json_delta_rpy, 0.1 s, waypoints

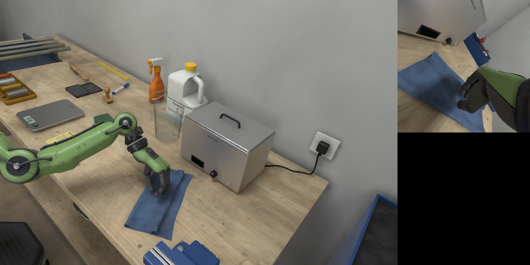R 479 -661 28, -23 -23 -95, 39 -91 12, 13, tips 15 32 125, 21 60 125, 4 60 126, -12 61 122. Camera 70 -1100 663, 66 49 -56, 65 -75 11

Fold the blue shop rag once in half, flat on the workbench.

{"arm": {"position": {"x": 0.3, "y": 1.2, "z": -14.3}, "rotation": {"roll": 1.3, "pitch": 0.7, "yaw": -0.1}, "thumb": {"thumb_x": -0.1, "thumb_y": 0.2, "thumb_z": 0.1}, "index": {"index_x": 0.0, "index_y": 0.2, "index_z": 0.0}, "middle": {"middle_x": 0.0, "middle_y": -0.1, "middle_z": 0.0}, "ring": {"ring_x": 0.0, "ring_y": -0.1, "ring_z": 0.0}}}
